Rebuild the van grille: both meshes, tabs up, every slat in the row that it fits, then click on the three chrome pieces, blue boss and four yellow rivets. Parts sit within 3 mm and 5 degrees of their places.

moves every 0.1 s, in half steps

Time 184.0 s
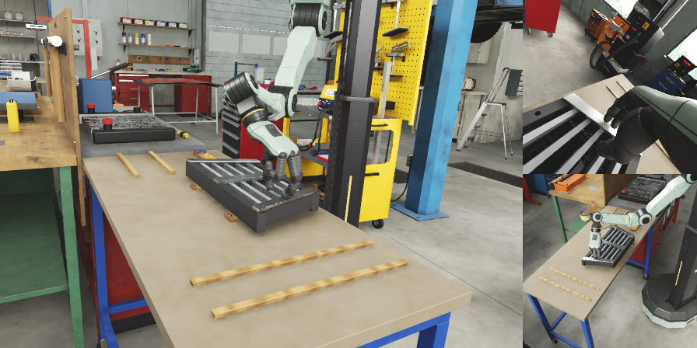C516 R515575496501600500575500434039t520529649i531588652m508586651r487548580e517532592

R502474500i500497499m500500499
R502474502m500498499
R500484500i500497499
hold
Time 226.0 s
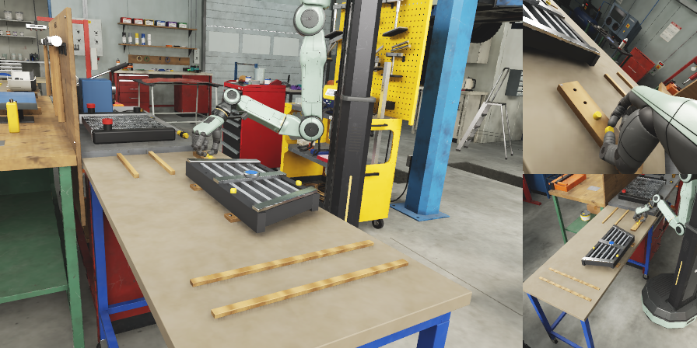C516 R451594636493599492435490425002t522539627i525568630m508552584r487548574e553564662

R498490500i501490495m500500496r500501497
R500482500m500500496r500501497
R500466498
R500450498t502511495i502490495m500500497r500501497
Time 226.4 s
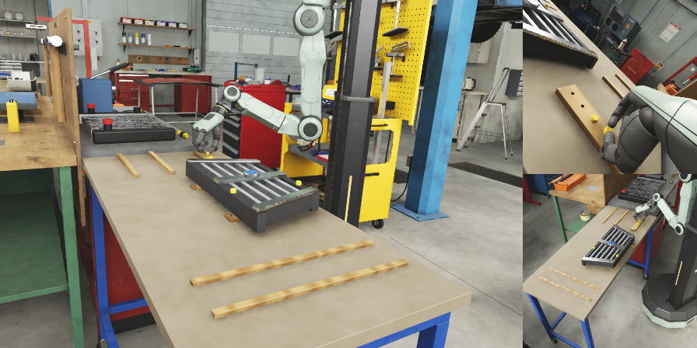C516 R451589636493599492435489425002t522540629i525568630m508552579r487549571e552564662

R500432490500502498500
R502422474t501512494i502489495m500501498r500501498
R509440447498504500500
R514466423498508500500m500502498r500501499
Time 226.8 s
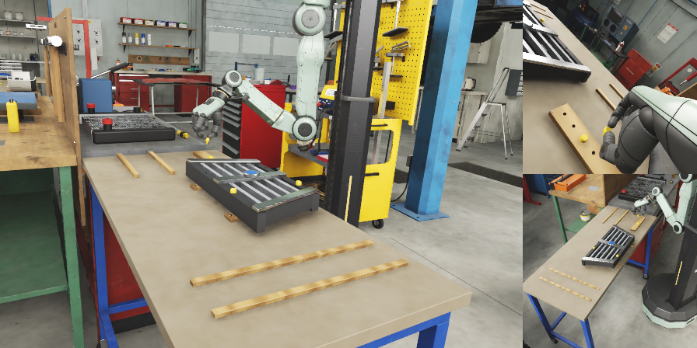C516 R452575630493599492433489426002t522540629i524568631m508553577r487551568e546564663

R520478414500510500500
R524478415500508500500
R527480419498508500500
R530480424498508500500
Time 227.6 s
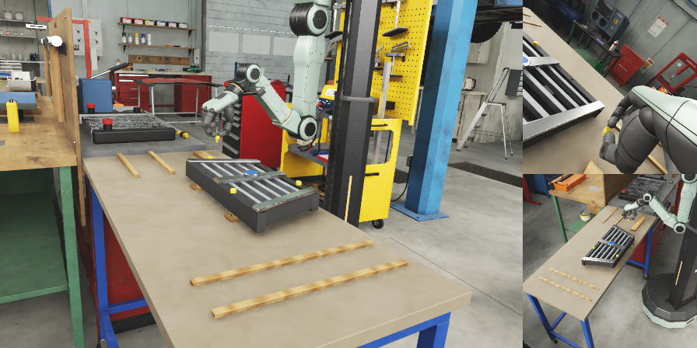C516 R466566595492599493423490437002t522540629i524568631m508555575r487551568e544564663

R555486438500508500500
R560490441500508500500
R565496446498508500500
R569502450498508498500
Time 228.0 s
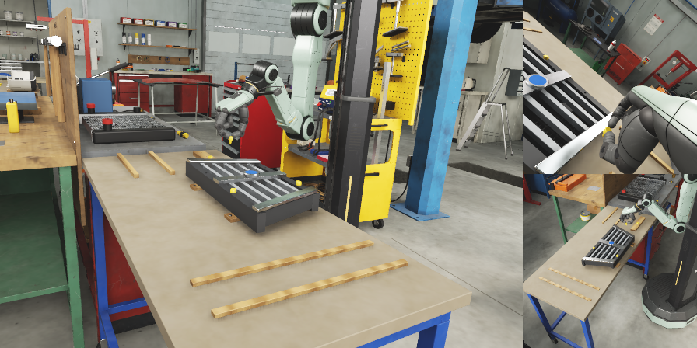C516 R479564581491599494419489443002t522540629i524568631m508555575r487551568e542564662

R572504453500508498500
R574506457500510500500
R579510460500510498500
R585514463500508498500
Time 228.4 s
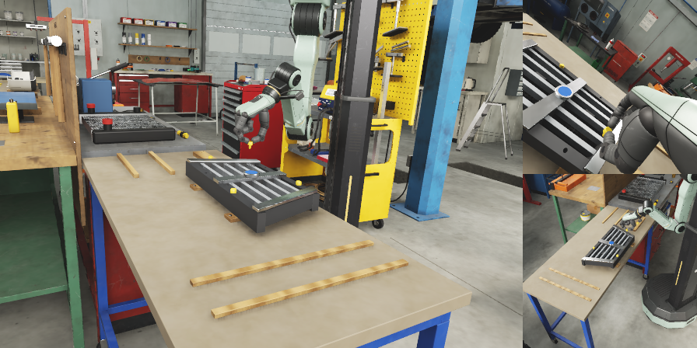C516 R496565572491599495415489449002t522540629i524568631m508555575r487551568e542564659

R571528473498506498500
R545550485
R519556495500500498500
R504542499
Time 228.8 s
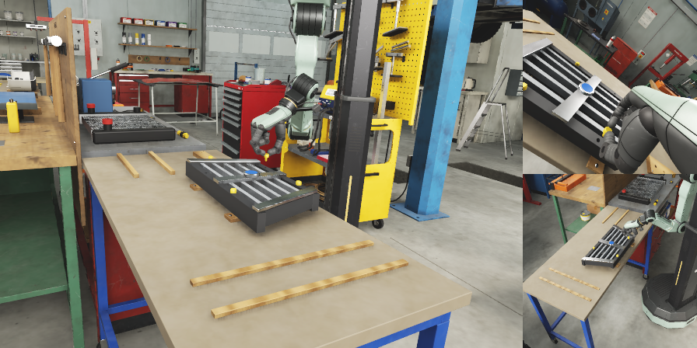C516 R507574567491599495413489452002t522540629i524568631m508555575r487551568e543564663

R500526500
Rt501509496i501493496
Rt501506497i501495497r500501499
hold
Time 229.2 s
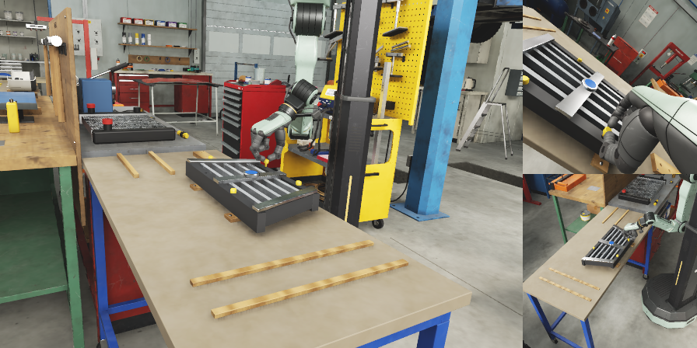C516 R507578567491599495413490452003t522540629i524568631m508555575r486552567e543564664

hold
Ri501495498
R500500500
hold
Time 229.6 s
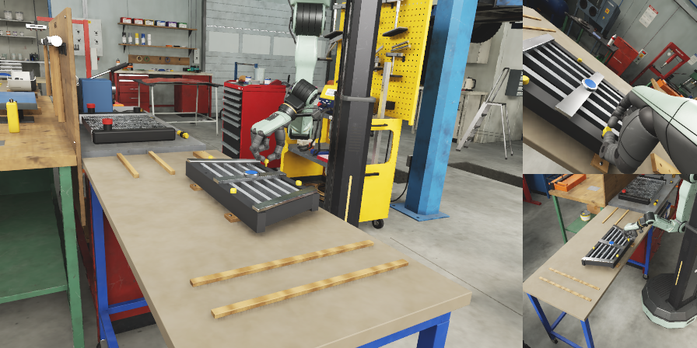C516 R507578567491599495413490452002t522540628i524568631m508555575r486552567e543564664

hold
R500500502496500497500
R497498506493500491500
R497500508494500489500
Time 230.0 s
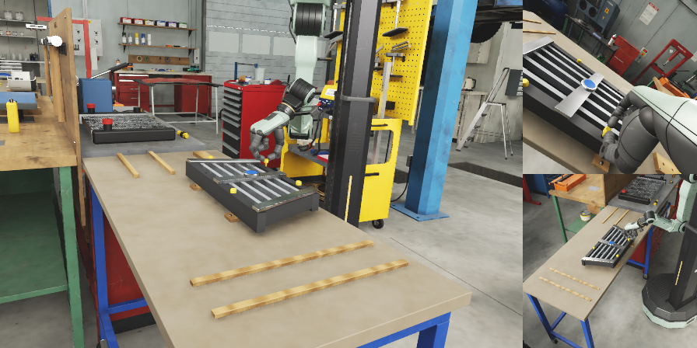C516 R506577568495600492413492452002t522540628i524568632m508555575r486552567e543564666

R497508506
R500512502
R500512500
R500510498
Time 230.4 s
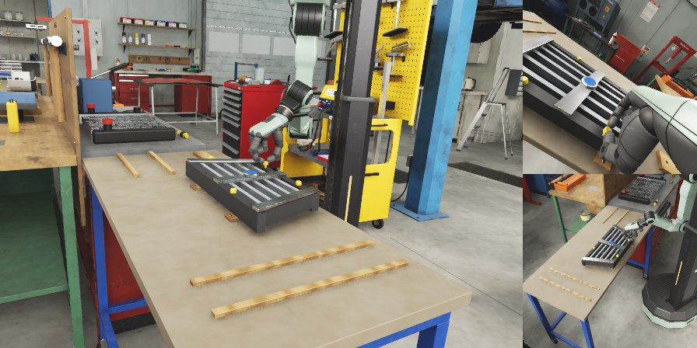C516 R506580568497600491413493452002t522540628i524568632m508555575r486552567e543564668

R500510500
R500510500
hold
hold
R500502500
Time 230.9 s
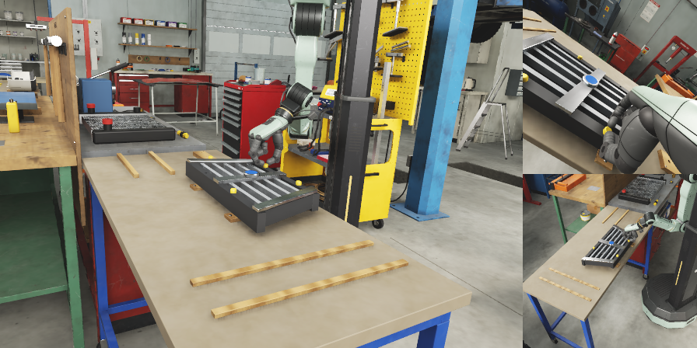C516 R506581568497600491413493452002t522540628i524568632m508555575r486552567e543564669

R500508500t501508497i502492496m500499501r500499501
R500514500t501510495i502490494
R500522500t501513494i502488493
R500530500t502515493i502486492
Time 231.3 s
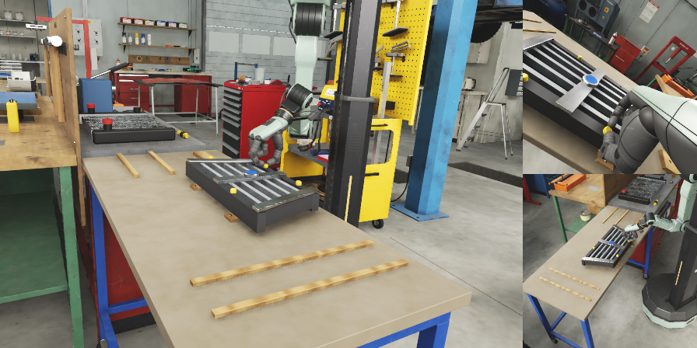C516 R506582568496599490413492452002t522540628i525568630m508554576r487551568e543564669

R500534500502500498500t502517493i503484491
R502532498t503519492i504482491
Rt503521491i504481490
Rt503522490i504480489
hold
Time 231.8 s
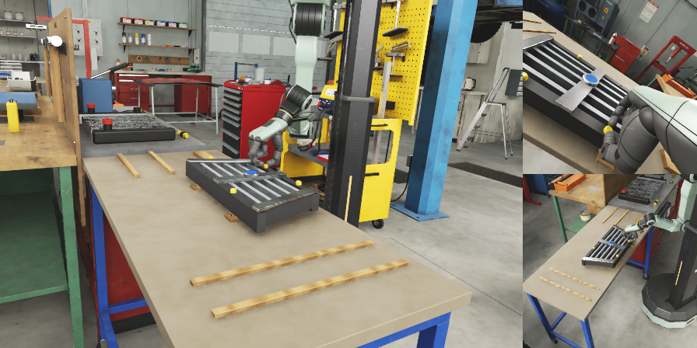C516 R506583568497599489413492452003t522539627i525568629m508554576r487551568e544564670

R500528498t502517493i503484492
R500514498t501506498i501494498
R502500498t500499500i499500500
R502498498i499501500
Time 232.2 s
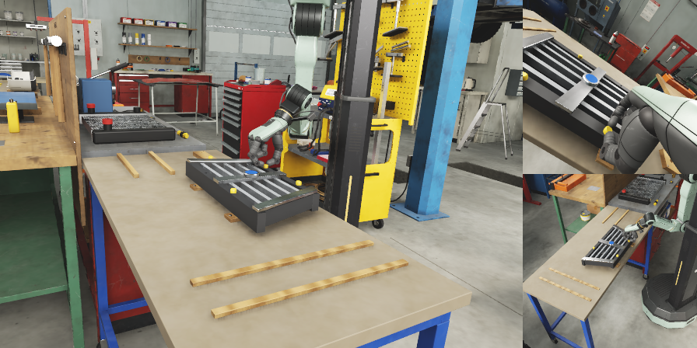C516 R506583568497600491413493452003t522539627i525568629m508554576r487551568e544564669

Rt500499500
Rt500498500i500502500
R500498500t500496500i500503500
R498486500t500494500i499509500m500499504r500499503
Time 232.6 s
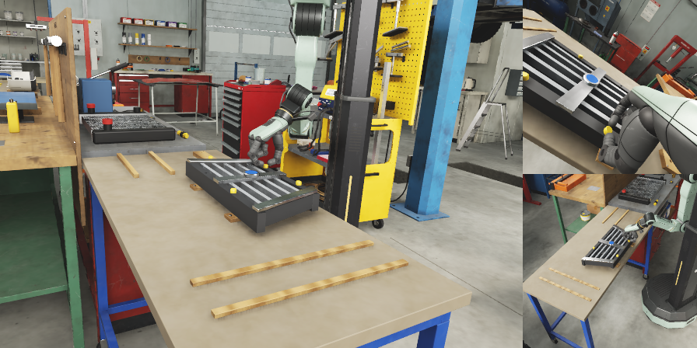C516 R507582568497600491413493452008t522536627i524571629m508553576r487551568e543564669

R498470500t501496501m500499508r500498507
R500450500t501499501i499506501m500498509r500497508
R495434503m499500507r500499507
R471436518500492500500t500501501m499500505r500499505
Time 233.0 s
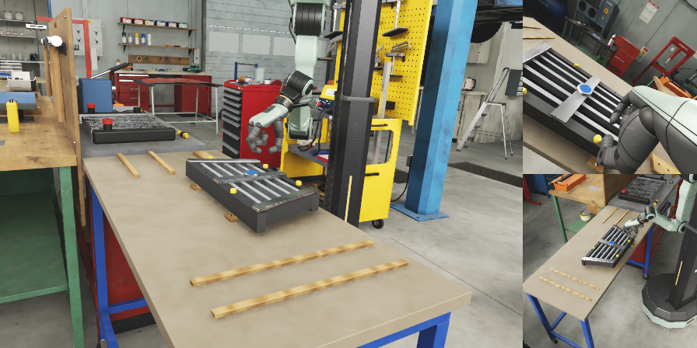C516 R505570569497599490413493451013t522533628i523579630m508552586r487549577e543564664

R444450534502484502500m500501504r500500503
R435470542502482502500r500500502
R438488543502482502500
R442496543502482502500
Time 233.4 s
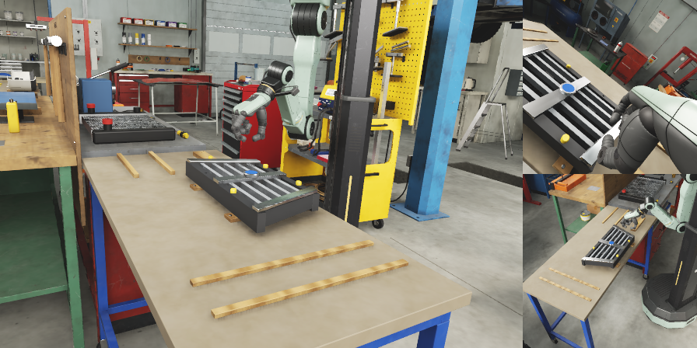C516 R491565578498600491421493439013t522534629i523579630m508553589r487549579e543564664

R447498542499482504500
R448502544499484504500
R448504548502484502500
R450506549502482502500
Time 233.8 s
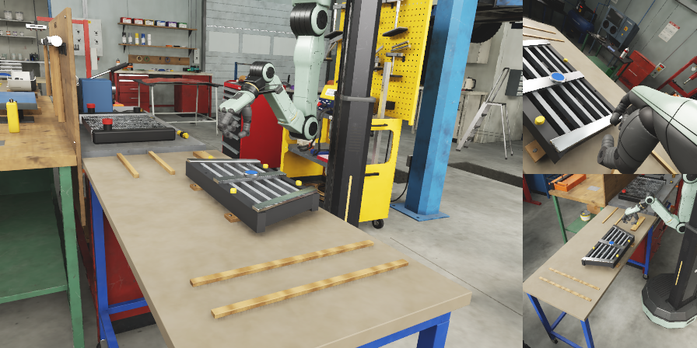C516 R480565588497600491430492429013t522534629i523579630m508553589r487549580e546564666

R454510549502482502500
R455512552502484502500
R457514554502484502500
R458516558499482504500
